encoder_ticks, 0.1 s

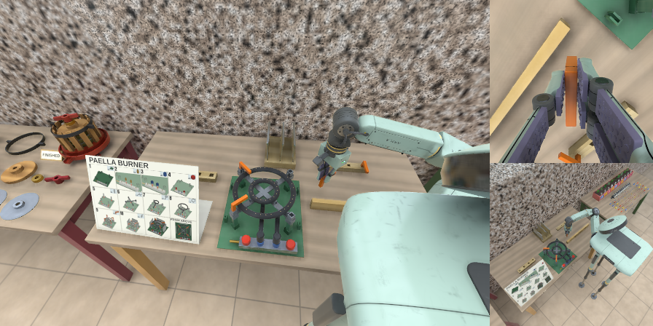R joints 50 104 -65 128 -65 100 -46, 550 105 162, 3 0 -100, 77 63 3, 12. Torso joints 611. Base. Camera -10 300 785, 68 13 -72, 15 -99 -3
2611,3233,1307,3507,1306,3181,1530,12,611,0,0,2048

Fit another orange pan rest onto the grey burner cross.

2586,3226,1327,3520,1319,3192,1466,0,611,0,0,2048
